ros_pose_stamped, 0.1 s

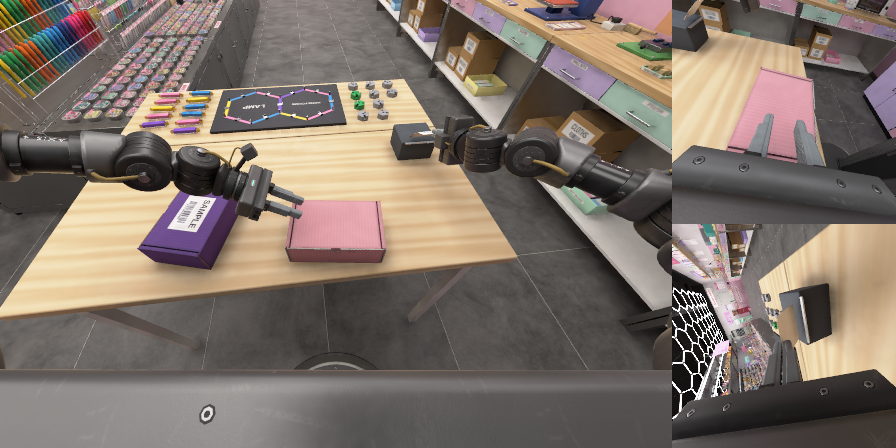R 727 -285 155, 91 11 -40, -40 -5 -92, 0. L 475 90 133, -1 -87 -50, -100 1 0, 30. Base. Head 0 54. Camera 123 0 551, 59 0 -81, 0 -100 0
right_pose: {position: {x: 0.7271, y: -0.2848, z: 0.1550}, orientation: {x: -0.626, y: 0.556, z: -0.362, w: 0.410}}
right_gripper: {position: 0.0002}
left_pose: {position: {x: 0.4752, y: 0.0896, z: 0.1326}, orientation: {x: 0.608, y: -0.616, z: 0.351, w: 0.357}}
left_gripper: {position: 0.0299}
base: {forward: 0.0000, left: 0.0000, turn_left: 0.000}
head: {pan: 0.001, tilt: 0.943}

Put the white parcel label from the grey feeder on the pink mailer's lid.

right_pose: {position: {x: 0.7143, y: -0.2749, z: 0.1678}, orientation: {x: -0.627, y: 0.556, z: -0.362, w: 0.409}}
right_gripper: {position: 0.0013}
left_pose: {position: {x: 0.4753, y: 0.0893, z: 0.1325}, orientation: {x: 0.608, y: -0.616, z: 0.352, w: 0.356}}
base: {forward: -0.0001, left: 0.0000, turn_left: 0.000}
